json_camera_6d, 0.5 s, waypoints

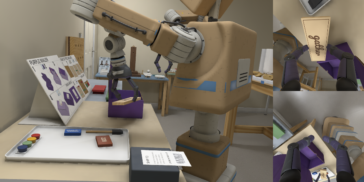R 154 -120 1363, -6 98 19, 83 16 -53, 23, tips 0 -20 146, 0 19 146. L -43 32 990, 19 94 30, -89 3 46, 49, tips 0 30 146, 0 -35 146. Base. Camera 346, 6 -98 -19
{"right": {"position": [0.154, -0.120, 1.363], "rotation": [0.552, -0.124, 0.824, 0.831, 0.157, -0.533], "gripper": 0.023, "thumb": [0.000, -0.020, 0.146], "index": [0.000, 0.019, 0.146]}, "left": {"position": [-0.043, 0.032, 0.990], "rotation": [-0.423, 0.349, -0.836, -0.887, 0.032, 0.461], "gripper": 0.049, "thumb": [0.000, 0.030, 0.146], "index": [0.000, -0.035, 0.146]}, "base": [0.000, 0.000, 0.000]}

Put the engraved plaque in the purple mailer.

{"right": {"position": [0.155, -0.120, 1.364], "rotation": [0.552, -0.123, 0.825, 0.832, 0.156, -0.533], "gripper": 0.023, "thumb": [0.000, -0.020, 0.146], "index": [0.000, 0.020, 0.146]}, "left": {"position": [-0.032, -0.001, 1.112], "rotation": [-0.144, 0.386, -0.911, -0.987, 0.011, 0.161], "gripper": 0.034, "thumb": [0.000, 0.014, 0.142], "index": [0.000, -0.011, 0.141]}, "base": [0.000, 0.000, 0.000]}
